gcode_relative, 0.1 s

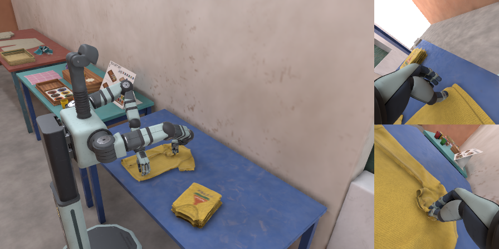R 553 -7 37, -11 3 -99, 3 100 2, 0, tips 12 34 104, 18 42 105, 4 42 105, -11 38 102. L 287 -92 56, -12 -8 -99, -4 100 -7, 26, tips 12 -20 104, 18 -58 105, 4 -58 105, -11 -59 102. Base. Camera -253 -1327 1151, 48 71 -51, 83 -55 2

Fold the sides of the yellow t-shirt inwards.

T1 G91 G1 X0.1 Y2.8 Z6.6 A0.5 B0.0 C0.0 S0.0
T2 G91 G1 X0.0 Y0.0 Z0.0 A0.0 B0.0 C0.0 S25.7
